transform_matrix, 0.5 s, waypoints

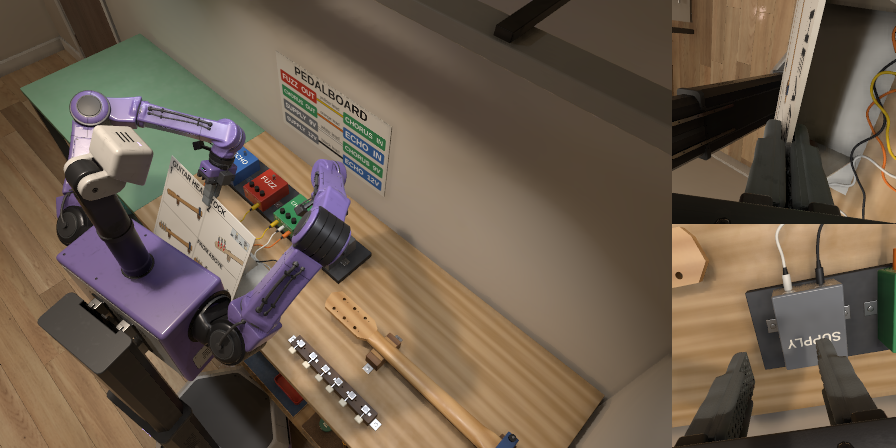R 509 -166 1077, 1 0 -100, 19 98 0, 50. L 374 165 1098, -49 10 -86, 84 -18 -50, 7. Base. Camera -171 -672 2214, 49 35 -80, 57 -82 -1
right matrix: -0.982 0.191 0.006 0.509 0.191 0.982 0.003 -0.166 -0.005 0.004 -1.000 1.077; gripper: 0.050
left matrix: 0.208 0.845 -0.493 0.374 0.978 -0.180 0.104 0.165 -0.001 -0.504 -0.864 1.098; gripper: 0.007
base: 0.000 0.000 0.000

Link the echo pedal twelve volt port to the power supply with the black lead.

right matrix: -0.982 0.191 0.006 0.509 0.191 0.982 0.002 -0.166 -0.005 0.003 -1.000 1.077
left matrix: 0.219 0.846 -0.486 0.411 0.976 -0.187 0.114 0.158 0.005 -0.499 -0.867 1.098; gripper: 0.000
